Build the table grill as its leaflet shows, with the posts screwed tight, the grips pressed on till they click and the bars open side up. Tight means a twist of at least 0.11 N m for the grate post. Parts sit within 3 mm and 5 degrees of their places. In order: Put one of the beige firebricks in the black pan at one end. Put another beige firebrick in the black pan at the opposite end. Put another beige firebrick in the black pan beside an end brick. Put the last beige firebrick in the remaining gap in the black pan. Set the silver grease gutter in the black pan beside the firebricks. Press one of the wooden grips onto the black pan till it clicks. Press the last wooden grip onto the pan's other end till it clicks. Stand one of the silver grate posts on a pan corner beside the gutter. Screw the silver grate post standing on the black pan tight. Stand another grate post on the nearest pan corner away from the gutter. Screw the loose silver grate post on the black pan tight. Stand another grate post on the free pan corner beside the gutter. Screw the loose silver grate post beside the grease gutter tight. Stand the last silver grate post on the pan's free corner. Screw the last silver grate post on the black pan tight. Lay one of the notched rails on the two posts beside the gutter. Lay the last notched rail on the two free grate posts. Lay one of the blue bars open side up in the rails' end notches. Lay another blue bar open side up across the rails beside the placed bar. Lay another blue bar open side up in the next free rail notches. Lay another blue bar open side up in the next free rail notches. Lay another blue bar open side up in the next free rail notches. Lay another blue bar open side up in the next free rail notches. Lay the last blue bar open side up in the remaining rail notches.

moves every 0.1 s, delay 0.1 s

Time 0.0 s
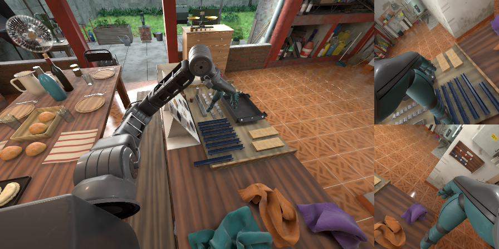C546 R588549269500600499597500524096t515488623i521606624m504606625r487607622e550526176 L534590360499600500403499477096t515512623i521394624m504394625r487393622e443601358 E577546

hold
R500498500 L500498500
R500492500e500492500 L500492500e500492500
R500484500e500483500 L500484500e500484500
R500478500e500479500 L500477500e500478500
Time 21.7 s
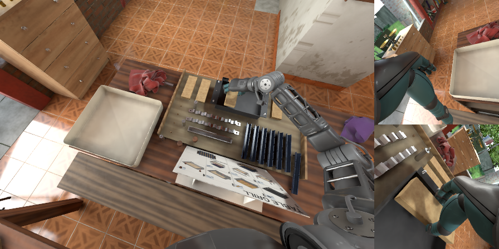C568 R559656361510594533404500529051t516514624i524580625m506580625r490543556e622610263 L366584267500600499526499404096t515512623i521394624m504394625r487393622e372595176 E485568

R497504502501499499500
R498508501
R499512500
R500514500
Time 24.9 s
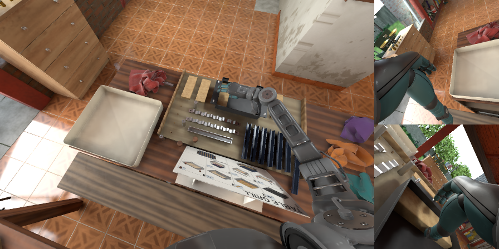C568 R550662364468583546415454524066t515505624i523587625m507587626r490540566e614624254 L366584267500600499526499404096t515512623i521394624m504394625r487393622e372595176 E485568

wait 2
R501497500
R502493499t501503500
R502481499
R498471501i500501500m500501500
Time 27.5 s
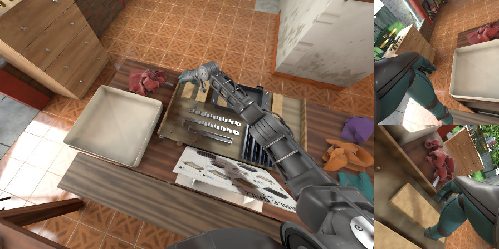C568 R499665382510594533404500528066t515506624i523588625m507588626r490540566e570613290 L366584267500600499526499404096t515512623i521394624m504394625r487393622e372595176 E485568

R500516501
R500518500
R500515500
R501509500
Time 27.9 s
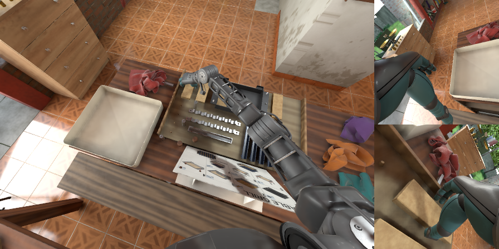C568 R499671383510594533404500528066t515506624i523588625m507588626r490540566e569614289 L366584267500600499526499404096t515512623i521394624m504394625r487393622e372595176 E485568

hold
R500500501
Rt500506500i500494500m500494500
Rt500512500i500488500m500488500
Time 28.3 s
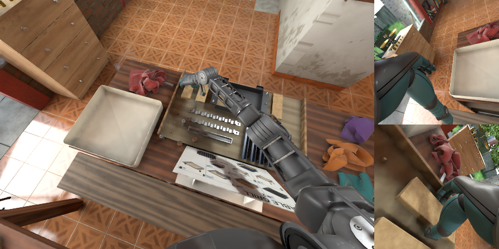C568 R499673383509594533404500528064t515507624i523586625m507586626r490540566e568614289 L366584267500600499526499404096t515512623i521394624m504394625r487393622e372595176 E485568

Rt500512500i500488500m500488500
Rt500503500i500499500m500499499
Rt501514498i500496499m499496498r500500498
Rt502525496i499491499m499491497r500500497
R500497500t502528494i499487498m499487497r500500497
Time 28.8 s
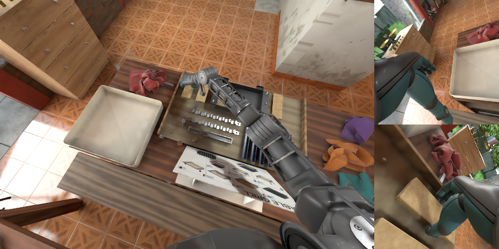C568 R499673383510594533404500528053t515513624i524581625m507581625r490540565e568614289 L366584267500600499526499404096t515512623i521394624m504394625r487393622e372595176 E485568

R500484500t502529494i499484498m500484497r500500497
R500469500i499483498r500500497
R502458501m500484496r500500497
R506454499t501530493i498485498m499485496r500501497
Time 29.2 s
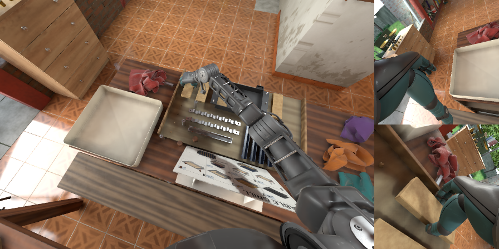C568 R499667383510594533404500528051t516514624i524580625m507580625r490540561e570613290 L366584267500600499526499404096t515512623i521394624m504394625r487393622e372595176 E485568

R518458494
R531467490
R542481485r500501498e543499490
R548492483e547500484
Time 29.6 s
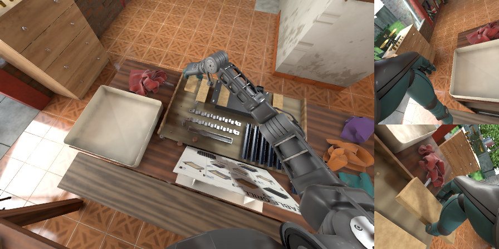C568 R509648379510594533404500528051t515514624i523580626m506580625r490541558e586611288 L366584267500600499526499404096t515512623i521394624m504394625r487393622e372595176 E485568

R551498482e547500480
R552499482r500501499
R552499482499501500500
R552500482
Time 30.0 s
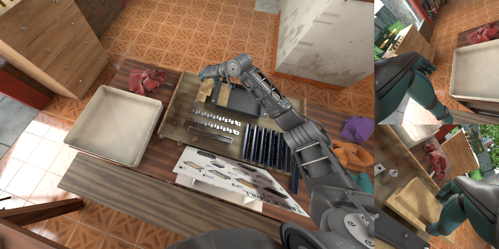C568 R532647372510594533404500528051t515514624i523580626m506580625r490542556e606610279 L366584267500600499526499404096t515512623i521394624m504394625r487393622e372595176 E485568

R551500482
R552499482
R552498482
R552499482
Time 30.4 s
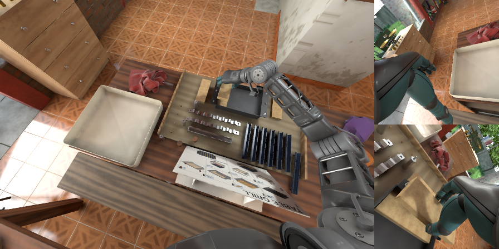C568 R551648365510594533404500529051t515514624i523580626m506580625r490543556e619606270 L366584267500600499526499404096t515512623i521394624m504394625r487393622e372595176 E485568

R551500482500500500500
R550501483
R544505485
R536510488
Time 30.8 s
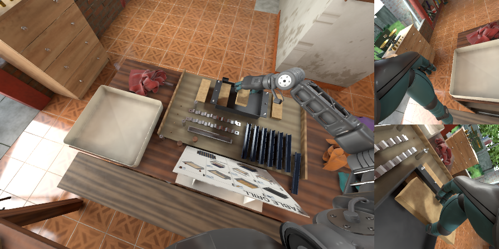C568 R574648357510594533404500529051t515514624i523580626m506580625r490543556e634595258 L366584267500600499526499404096t515512623i521394624m504394625r487393622e372595176 E485568

R524516492
R514519495
R505512498
R501503500t500530493
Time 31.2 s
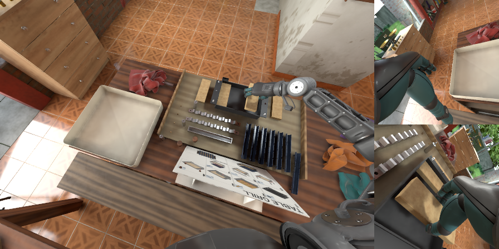C568 R585655353510594532404500529051t515514624i523580626m506580625r490543556e638590253 L366584267500600499526499404096t515512623i521394624m504394625r487393622e372595176 E485568

hold
hold
R500501500500499500500
R500504500500498500500
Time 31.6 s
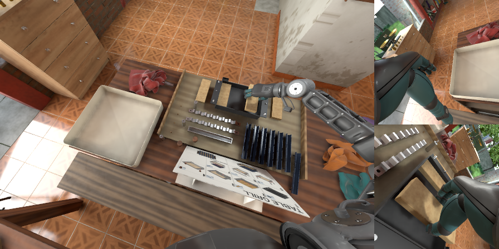C568 R586656353510594532404500529051t515514624i523580626m506580625r490543556e638590253 L366584267500600499526499404096t515512623i521394624m504394625r487393622e372595176 E485568

R500508500
R500512500
R500515500
R500515500
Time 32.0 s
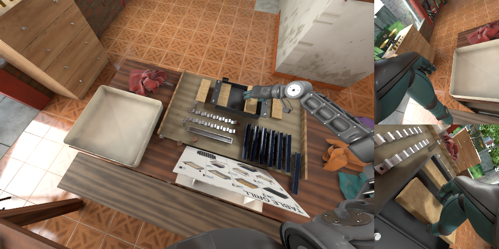C568 R586660353509594532404500527051t514514624i523580626m506580625r490543556e637593253 L366584267500600499526499404096t515512623i521394624m504394625r487393622e372595176 E485568

R500513500
R500513500t500523496i500488499m500489498
R500508500t500508499i500496499m500496499
Rt500499500i500501500m500501500
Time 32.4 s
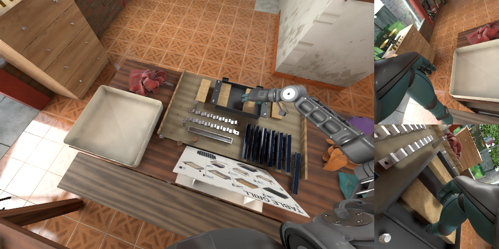C568 R586666353509594533404500527051t514514624i523580626m506580626r490543556e635597253 L366584267500600499526499404096t515512623i521394624m504394625r487393622e372595176 E485568

R501500500t500497500i499503500m500503500
Rt500496500i499505500m500505500
Rt500492500i500508500m500508500r500498504
Rt500495500i501504500m500504500r500497506
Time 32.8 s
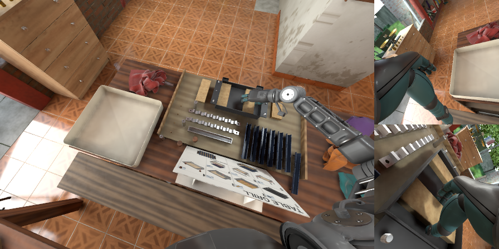C568 R586667353509594533404500527060t514510624i523585626m506585626r490543556e635598253 L366584267500600499526499404096t515512623i521394624m504394625r487393622e372595176 E485568

Rt500498500i501501500r500498508
R500500500500500499500m500499500
R498499500498501495500i500499500r500500504
R497497500496503492500
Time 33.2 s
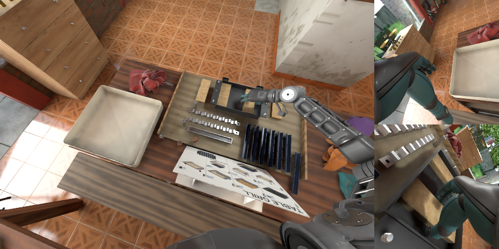C568 R586667353511594532404502528066t514506624i524587626m506588626r490540564e635597253 L366584267500600499526499404096t515512623i521394624m504394625r487393622e372595176 E485568

R496496500495505488500t501501500
R495495499495506486500
R495495499494506485500
R495496500494506485500
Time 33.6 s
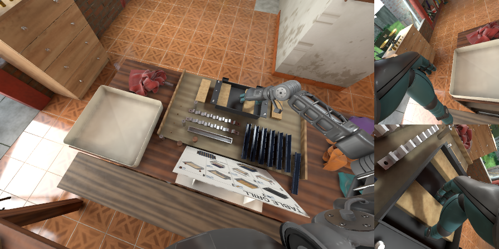C568 R585665352527593525407518533065t515507624i524587626m506587626r490540566e634597257 L366584267500600499526499404096t515512623i521394624m504394625r487393622e372595176 E485568

R495496500494506485500
R496496500494506486500
R500497499496504489500
R504497498498503493500
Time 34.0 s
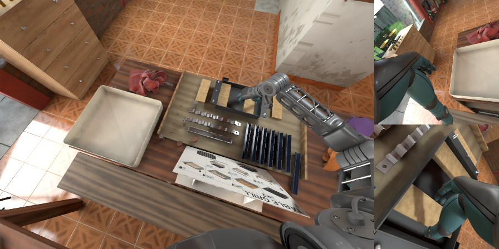C568 R584663352549586514417541538065t515507624i524587626m506587626r490540566e628601263 L366584267500600499526499404096t515512623i521394624m504394625r487393622e372595176 E485568

R510499496
R514499496499500499500
R516500495m500498500
R515500496
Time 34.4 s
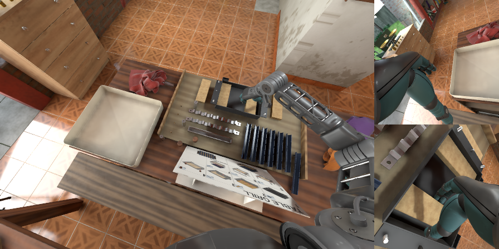C568 R588662351555583511421547539066t515507624i524588626m506588626r490540566e628600264 L366584267500600499526499404096t515512623i521394624m504394625r487393622e372595176 E485568

R509500497i500499500m500498499
hold
hold
hold
